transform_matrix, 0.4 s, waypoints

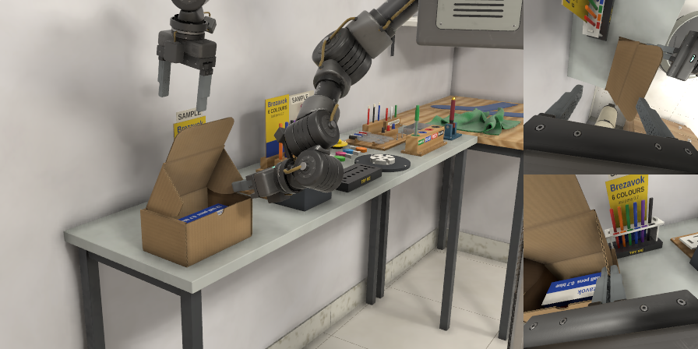R 500 22 114, 90 -27 -33, -28 -96 0, 2. L 586 101 309, 17 -6 -98, -95 24 -18, 90. Base. Camera -23 1189 537, 36 -88 -30, -93 -38 0
right matrix: 0.318 -0.284 0.905 0.500 -0.094 -0.959 -0.268 0.022 0.943 0.000 -0.332 0.114; gripper: 0.002
left matrix: -0.247 -0.954 0.169 0.586 -0.969 0.240 -0.061 0.101 0.018 -0.179 -0.984 0.309; gripper: 0.090
base: 0.000 0.000 0.000

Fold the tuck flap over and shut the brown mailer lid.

right matrix: 0.312 -0.286 0.906 0.500 -0.094 -0.958 -0.270 0.022 0.945 -0.001 -0.326 0.114; gripper: 0.003
left matrix: -0.279 -0.946 0.167 0.592 -0.960 0.275 -0.049 0.081 0.000 -0.174 -0.985 0.308
